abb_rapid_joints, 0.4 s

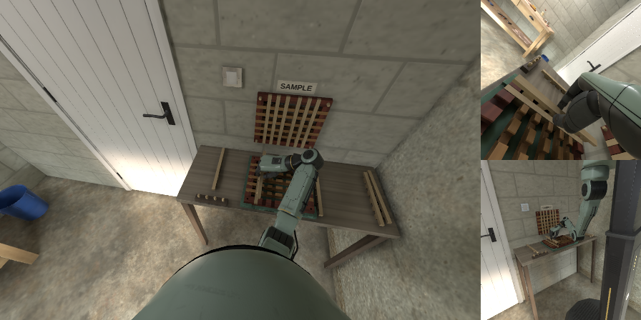R joints 28 27 83 57 -107 -90, 628 -91 87, 24 22 -94, 18 94 27, 2, tips 19 41 148, 21 70 150, 9 54 76, -14 51 68. Torso joints 619. Base. Head 1 49. Camera 108 1 796, 66 1 -76, 2 -100 0
MoveAbsJ [28.3,27.5,82.9,56.9,-106.6,-90.1], vmax, fine, tool0;
g_MoveTo 2.2;
Set_thumb [19.4,40.6,148.0];
Set_index [21.5,70.3,149.9];
Set_middle [8.5,53.6,76.0];
Set_ring [-13.8,50.7,67.5];
Set_torso [618.8];
Set_base [0.0,0.0,0.0];
Set_head [1.3,49.1];

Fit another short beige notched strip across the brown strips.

MoveAbsJ [31.1,27.7,80.1,57.8,-107.1,-93.6], vmax, fine, tool0;
g_MoveTo 0.0;
Set_thumb [20.4,52.5,144.6];
Set_index [23.4,58.2,145.9];
Set_middle [8.5,53.6,75.9];
Set_ring [-13.8,50.4,68.1];
Set_head [1.3,49.2];
